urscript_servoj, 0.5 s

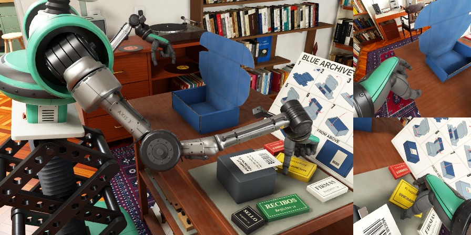R joints 41 35 4 70 53 -78 -42, 604 -426 764, -1 0 -100, 89 46 -1, 65, tips 15 -8 124, 15 100 126, 6 43 74, -10 40 66, -22 39 60. L joints 26 28 16 114 60 -96 11, 502 274 891, -8 -46 -88, -99 15 1, 44, tips 15 -6 124, 15 -87 126, 6 -43 74, -10 -40 66, -21 -39 60. Torso joints 182. Base. Camera -4 -962 1298, 37 81 -46, 91 -42 -2
servoj([0.7197, 0.6082, 0.0756, 1.2276, 0.9206, -1.3559, -0.7304]) # right
rq_move(83) # right
set_thumb([0.015, -0.008, 0.124]) # right
set_index([0.015, 0.100, 0.126]) # right
set_middle([0.006, 0.043, 0.074]) # right
set_ring([-0.010, 0.040, 0.066]) # right
set_little([-0.022, 0.039, 0.060]) # right
servoj([0.4478, 0.4941, 0.2818, 1.9832, 1.0439, -1.6682, 0.1900]) # left
rq_move(138) # left
set_thumb([0.015, -0.006, 0.124]) # left
set_index([0.015, -0.087, 0.126]) # left
set_middle([0.006, -0.043, 0.074]) # left
set_ring([-0.010, -0.040, 0.066]) # left
set_little([-0.021, -0.039, 0.060]) # left
set_torso([0.182])
set_base([0.000, 0.000, 0.0000])

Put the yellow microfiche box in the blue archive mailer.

servoj([0.7079, 0.5981, 0.0735, 1.2034, 0.9189, -1.3236, -0.7517]) # right
rq_move(97) # right
set_thumb([0.015, -0.004, 0.124]) # right
set_index([0.015, 0.098, 0.125]) # right
set_middle([0.006, 0.043, 0.075]) # right
set_little([-0.021, 0.039, 0.060]) # right
rq_move(140) # left
set_thumb([0.015, -0.007, 0.124]) # left
set_index([0.015, -0.088, 0.125]) # left
set_ring([-0.010, -0.040, 0.065]) # left
